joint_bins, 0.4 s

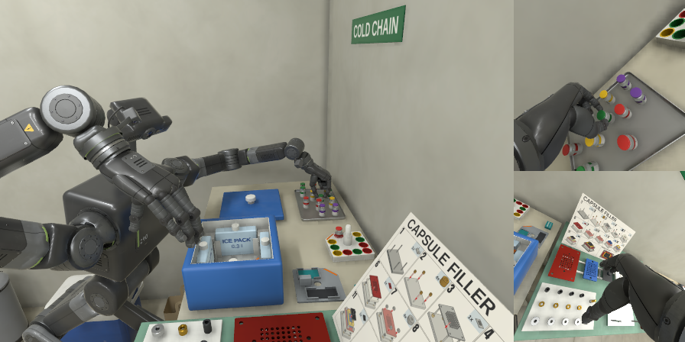R joints 22 127 33 109 121 -81 36, 378 -300 360, 0 0 -100, 100 0 0, 96, tips 15 -12 123, 21 106 124, 4 106 125, -13 107 122, -28 104 102. L joints 68 73 -44 89 68 -68 19, 568 494 52, 1 0 -100, -99 -13 -1, 8, tips 15 -30 124, 15 -63 125, 6 -44 74, -10 -40 66, -21 -39 59. Torso joints 160. Base. Camera 661 -688 628, -27 89 -36, 96 27 -6

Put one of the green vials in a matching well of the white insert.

128 128 128 128 128 128 128 255 128 128 128 128 128 128 128 128 128 128 128 128 128 128 128 151 125 123 126 135 111 121 0 128 124 127 129 132 127 128 128 125 128 128 124 129 127 125 128 128 128 128
